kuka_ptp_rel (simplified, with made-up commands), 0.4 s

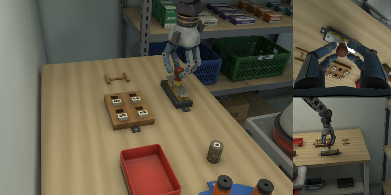R joints 50 12 129 0 39 -170, 559 -305 900, 0 0 -100, -49 87 0, 26, tips 18 -21 146, 18 21 147, -18 21 146, -18 -21 147. Torso joints 333. Base. Camera 913 366 1299, -29 -77 -57, -95 31 6

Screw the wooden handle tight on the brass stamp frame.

PTP_REL {A1 0.00, A2 0.00, A3 0.00, A4 -0.01, A5 0.01, A6 0.96}
GRIP(11.9)
SET_thumb({thumb_x -0.1, thumb_y 7.5, thumb_z 0.0})
SET_index({index_x 0.0, index_y -6.6, index_z 0.0})
SET_middle({middle_x 0.0, middle_y -6.1, middle_z 0.1})
SET_ring({ring_x 0.0, ring_y 6.5, ring_z 0.0})
